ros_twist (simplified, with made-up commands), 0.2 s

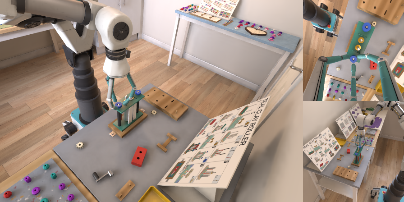R 471 -141 162, 0 0 -100, 99 -15 0, 31, tips 0 -22 199, 19 11 200, -18 11 199. Base. Camera 835 -450 637, -41 60 -69, 76 64 10

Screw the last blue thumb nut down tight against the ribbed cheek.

twist: {linear: {x: -0.003, y: 0.003, z: -0.026}, angular: {x: 0.01, y: 0.00, z: 0.93}}
gripper: {position: 0.030}
thumb: {thumb_x: 0.000, thumb_y: 0.000, thumb_z: 0.000}
index: {index_x: 0.000, index_y: 0.000, index_z: 0.000}
middle: {middle_x: 0.000, middle_y: 0.000, middle_z: 0.000}
cmd_vel: {linear: {x: 0.000, y: 0.000}, angular: {z: 0.00}}
